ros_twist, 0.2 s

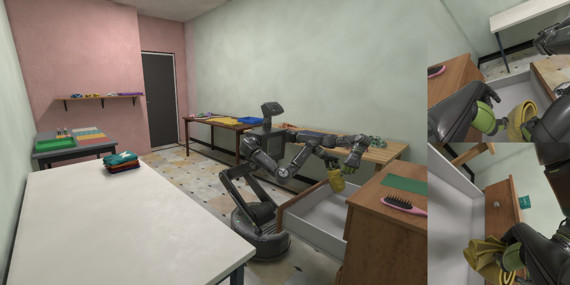R 499 103 815, 50 -24 -83, 58 81 12, 0, tips 13 38 123, 16 56 124, 7 45 63, -10 43 56, -22 42 51. L 559 54 848, -28 1 -96, -27 96 9, 21, tips 15 -21 124, 15 -72 125, 7 -43 74, -10 -40 66, -21 -39 59. Base. Camera 1049 -1215 1370, -79 55 -27, 58 81 -2

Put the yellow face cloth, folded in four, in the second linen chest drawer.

right_twist: {linear: {x: -0.012, y: -0.001, z: -0.009}, angular: {x: 0.00, y: 0.00, z: 0.00}}
right_gripper: {position: 0.000}
right_thumb: {thumb_x: 0.000, thumb_y: 0.000, thumb_z: 0.000}
right_index: {index_x: 0.000, index_y: 0.000, index_z: 0.000}
right_middle: {middle_x: 0.000, middle_y: 0.000, middle_z: 0.000}
right_ring: {ring_x: 0.000, ring_y: 0.000, ring_z: 0.000}
right_little: {little_x: 0.000, little_y: 0.000, little_z: 0.000}
left_twist: {linear: {x: 0.011, y: 0.003, z: 0.031}, angular: {x: 0.00, y: 0.00, z: 0.00}}
left_gripper: {position: 0.022}
left_thumb: {thumb_x: 0.000, thumb_y: 0.000, thumb_z: 0.000}
left_index: {index_x: 0.000, index_y: 0.000, index_z: 0.000}
left_middle: {middle_x: 0.000, middle_y: 0.000, middle_z: 0.000}
left_ring: {ring_x: 0.000, ring_y: 0.000, ring_z: 0.000}
left_little: {little_x: 0.000, little_y: 0.000, little_z: 0.000}
cmd_vel: {linear: {x: 0.000, y: 0.000}, angular: {z: 0.00}}
